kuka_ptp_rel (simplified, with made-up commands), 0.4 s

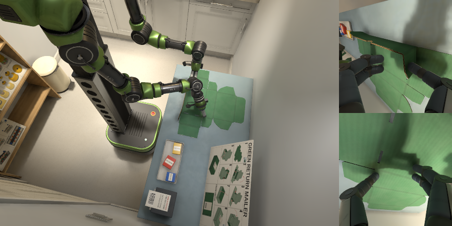R joints -27 12 71 -40 -73 -77, 558 -43 921, 20 15 -97, -48 88 4, 72, tips 0 -45 145, 12 44 146, -12 44 147. L joints -5 1 92 -3 -94 -85, 466 108 964, -1 -61 -79, 0 79 -61, 46, tips 0 33 130, 12 -30 131, -12 -30 131. Torso joints 835. Base. Camera 476 -634 2105, -8 40 -91, 97 22 1

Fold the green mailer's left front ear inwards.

R: GRIP(57.3)
L: PTP_REL {A1 0.71, A2 -2.67, A3 -0.99, A4 10.40, A5 4.77, A6 -1.06}
L: GRIP(43.7)
L: SET_thumb({thumb_x 0.0, thumb_y -0.9, thumb_z -0.3})
